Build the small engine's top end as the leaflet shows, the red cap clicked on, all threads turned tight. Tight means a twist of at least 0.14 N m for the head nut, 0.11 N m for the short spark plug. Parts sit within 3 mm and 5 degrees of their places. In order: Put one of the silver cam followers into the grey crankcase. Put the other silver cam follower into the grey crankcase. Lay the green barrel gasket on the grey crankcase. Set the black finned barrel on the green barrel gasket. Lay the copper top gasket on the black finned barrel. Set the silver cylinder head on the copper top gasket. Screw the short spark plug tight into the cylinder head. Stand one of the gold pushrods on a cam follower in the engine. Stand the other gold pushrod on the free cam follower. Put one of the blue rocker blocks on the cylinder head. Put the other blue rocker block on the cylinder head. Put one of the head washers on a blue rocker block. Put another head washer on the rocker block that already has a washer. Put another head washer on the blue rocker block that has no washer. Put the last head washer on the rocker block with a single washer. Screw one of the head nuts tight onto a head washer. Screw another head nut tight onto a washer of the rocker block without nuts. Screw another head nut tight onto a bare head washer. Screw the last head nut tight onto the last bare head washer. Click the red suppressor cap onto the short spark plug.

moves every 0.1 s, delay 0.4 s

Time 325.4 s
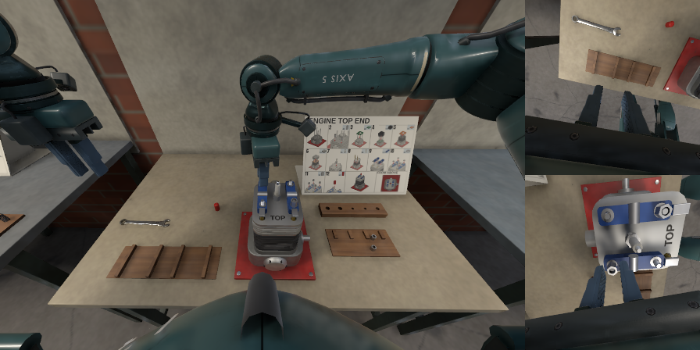C541 R500574327500600501535500406022e572512305 L418556315500600500600500501029e372531263 E500541

R500500500500441499500
R500500500500440500500
R500500500500440500500
R500500500500449499479
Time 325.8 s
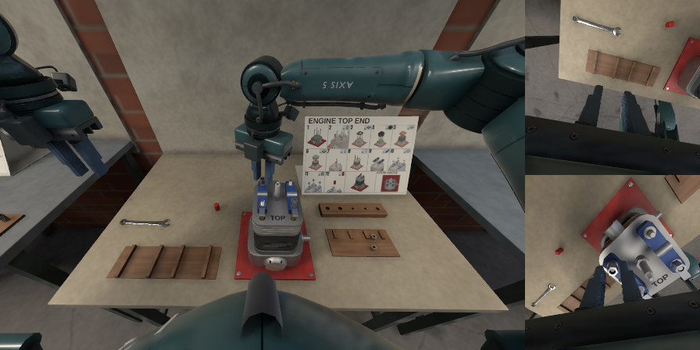C541 R501574327500600500594500467022e573516306 L418556315500600500600500501029e372531263 E500541

R500500500500490499500e499498500
R500500500500533500500
R500500500500555501500
R500500500500559501500
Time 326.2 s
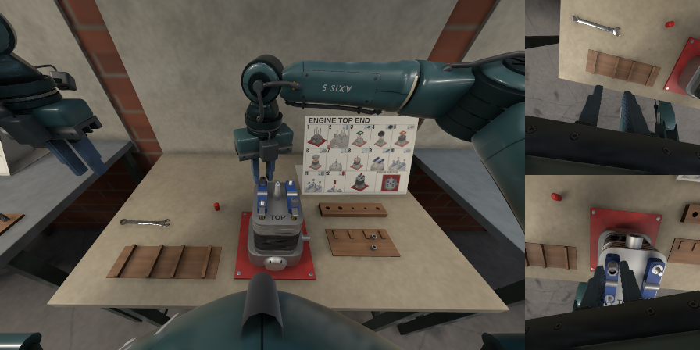C541 R500574327500600500587500550016e573521308 L418556315500600500600500501029e372531263 E500541

R500500500500559500500e499488496
R500500500500559500500
R500500500500559501500
R500500500500559501500
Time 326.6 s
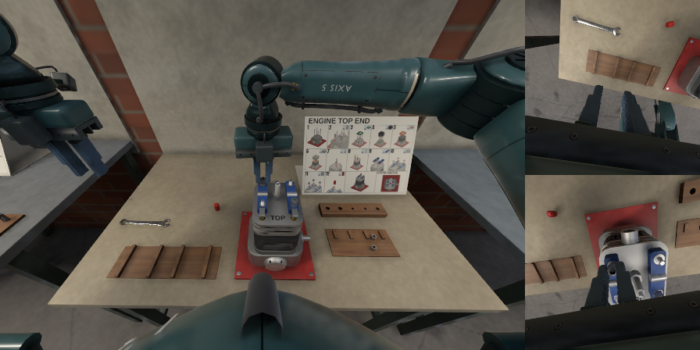C541 R501574327500600500599500485013e573518307 L418556315500600500600500501029e372531263 E500541

R499500500500559501500e497487495
R499500500500559500500
R499500500500560501500
R499500500500560501500
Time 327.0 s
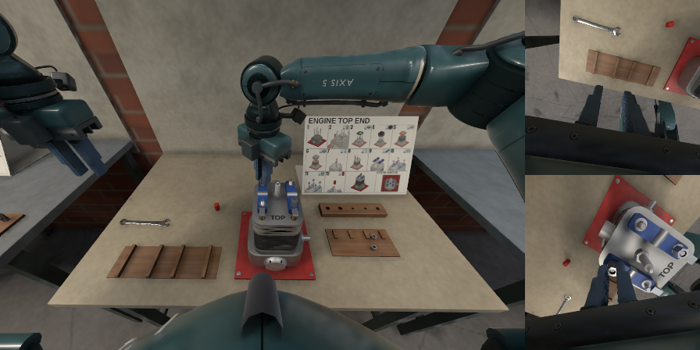C541 R501574327500600500553500415013e573513305 L418556315500600500600500501029e372531263 E500541

R499500500500559501500e496485494
R499500500500559501500
R499500500500559501500
R499500500500559500500
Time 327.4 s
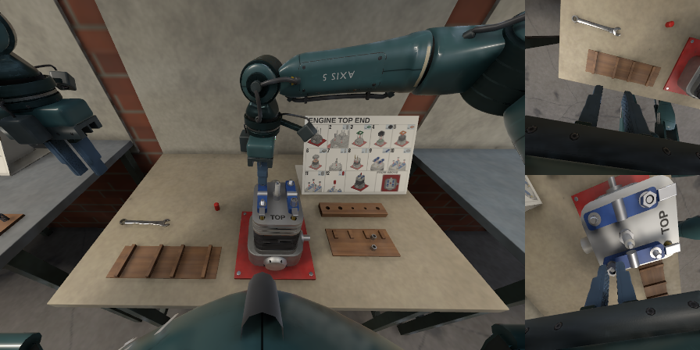C541 R501574327500600500468500405013e571508303 L418555315500600500600500501029e372531263 E500541

R499499500500559500500e492484491
R499499500500559501500
R499499500500559501500
R499499500500559501500e489483490
